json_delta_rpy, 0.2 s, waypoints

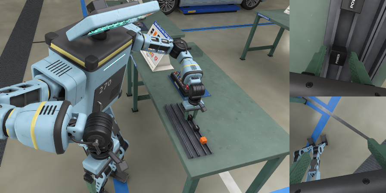R 372 -425 332, 0 0 -100, 0 -100 0, 110. L 474 264 42, 0 0 -100, -73 -68 0, 44. Base. Camera 633 -694 952, -34 69 -64, 88 47 4

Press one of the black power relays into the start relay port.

{"right": {"position": {"x": -0.1, "y": 0.0, "z": 0.0}}, "left": {"position": {"x": 0.1, "y": 0.1, "z": -3.0}, "rotation": {"roll": 0.0, "pitch": -0.1, "yaw": 0.0}}, "base": {"forward": -0.1, "left": -0.2, "turn_left": 0.0}}
